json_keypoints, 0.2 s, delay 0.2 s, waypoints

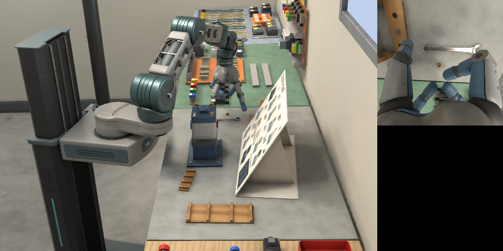R 350 440 866, 0 0 -100, -88 48 0, 92, tips 0 -90 160, 21 0 124, 0 21 124, -21 0 124. Base. Camera 767 -1436 1713, -27 86 -44, 96 27 -5
{"arm": {"points": [350.9, 440.1, 986.2, 399.7, 413.0, 866.0, 301.2, 466.7, 866.3], "thumb": [0.0, -90.4, 159.8], "index": [20.6, 0.0, 124.3], "middle": [0.0, 20.7, 124.5], "ring": [-20.6, 0.0, 124.4]}, "base": [0.0, 0.0, 0.000]}

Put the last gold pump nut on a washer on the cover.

{"arm": {"points": [350.8, 440.5, 985.4, 408.7, 408.5, 865.2, 292.1, 472.1, 865.6], "thumb": [0.0, -113.3, 146.8], "index": [21.1, 0.0, 123.3], "middle": [0.0, 20.7, 124.7], "ring": [-21.5, 0.0, 123.5]}, "base": [0.0, 0.0, 0.001]}
